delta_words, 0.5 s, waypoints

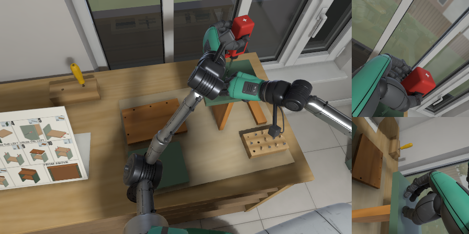R 175 632 457, -15 82 55, -96 -25 12, 15, tips 14 32 124, 24 62 125, 6 62 125, -10 40 66, -21 39 59. L 171 448 521, 81 25 54, 55 4 -84, 38, tips 18 -20 125, 22 -72 126, 4 -73 125, -14 -74 122, -27 -69 109. Base. Camera 880, 1 87 50, 100 -1 0

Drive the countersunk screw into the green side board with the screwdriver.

R down 9 away 1 tipnear 1 open 9t508492502m500500501r500500500l500500500 L right 1 down 11 away 1 tipaway 0 close 15t501484497i500509498m500504499r501502500l500500500 B500500500
